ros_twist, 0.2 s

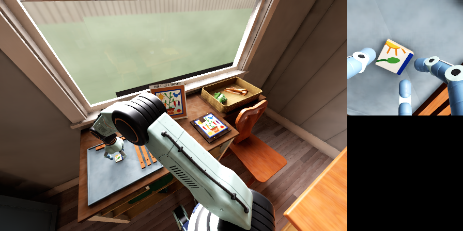R 482 304 45, 0 0 -100, -1 -100 0, 50, tips 0 -52 147, 20 11 147, -20 11 147. Base. Camera 45 172 717, 61 -33 -72, -48 -88 0

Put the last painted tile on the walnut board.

twist: {linear: {x: -0.002, y: -0.001, z: -0.052}, angular: {x: 0.04, y: -0.02, z: 0.00}}
gripper: {position: 0.049}
thumb: {thumb_x: 0.000, thumb_y: 0.000, thumb_z: 0.000}
index: {index_x: 0.000, index_y: 0.000, index_z: 0.000}
middle: {middle_x: 0.000, middle_y: 0.000, middle_z: 0.000}
cmd_vel: {linear: {x: 0.000, y: 0.000}, angular: {z: 0.00}}
